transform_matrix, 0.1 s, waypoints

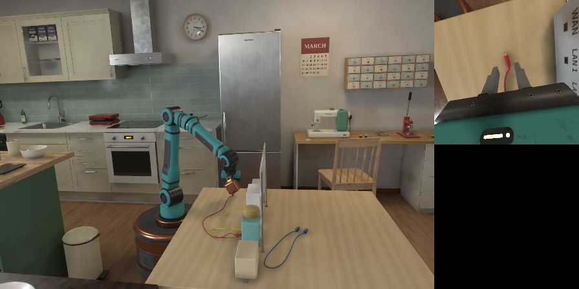R 456 383 53, -32 9 -94, 28 96 0, 33. Base. Camera 2371 66 776, -97 12 -22, 13 99 -4
matrix: -0.903 0.282 -0.325 0.456 0.266 0.959 0.092 0.383 0.338 -0.003 -0.941 0.053; gripper: 0.033
base: 0.000 0.000 0.000

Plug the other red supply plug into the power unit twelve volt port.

matrix: -0.906 0.276 -0.322 0.451 0.260 0.961 0.095 0.386 0.335 0.002 -0.942 0.032
